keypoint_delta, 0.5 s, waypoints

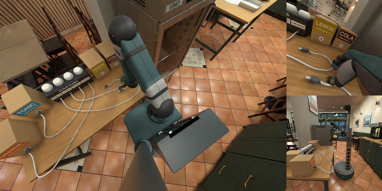R -183 771 440, -29 96 -3, -32 -7 94, 31, tips 15 23 124, 23 70 125, 6 70 125. Base. Camera 1644, 0 92 39, 100 0 0

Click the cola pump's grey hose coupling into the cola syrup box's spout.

R476539474507501493494500497t500500500i500500500 B500500500
